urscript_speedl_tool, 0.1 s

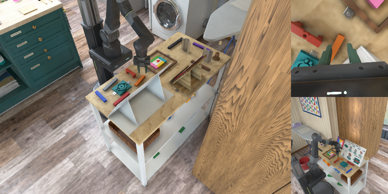R -57 1038 1076, 0 100 1, 100 0 -3, 38. Base. Camera 1949, -3 78 63, 100 4 0

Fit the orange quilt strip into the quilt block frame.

speedl(in_tool([-0.114, -0.051, 0.005, -0.01, -0.04, 1.01]), a=5)
rq_move(168)
set_base([0.000, 0.000, 0.00])
